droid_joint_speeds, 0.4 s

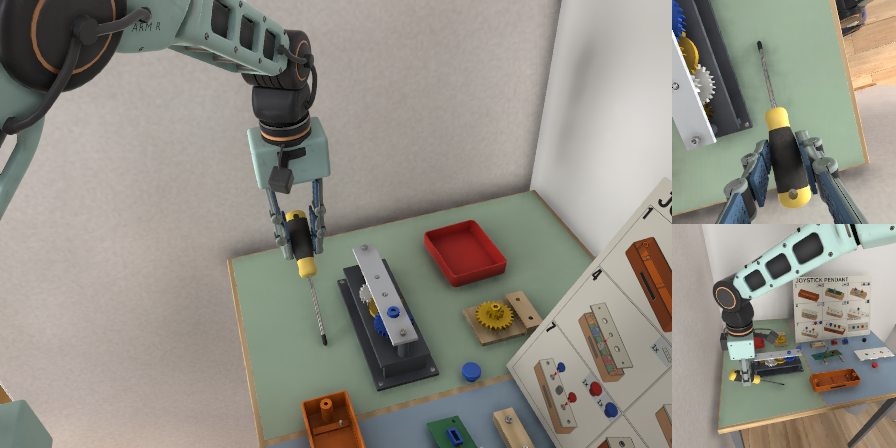R joints -27 42 24 88 -20 55 -32, 427 384 85, -1 0 -100, -100 1 1, 31. Torso joints 319. Base. Camera 362 -263 652, 14 76 -64, 97 -24 -7

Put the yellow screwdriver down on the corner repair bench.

[-0.12, 0.25, -0.07, -0.11, -0.08, -0.14, 0.09, 0.81, 0.000, 0.000, 0.000, 0.000]
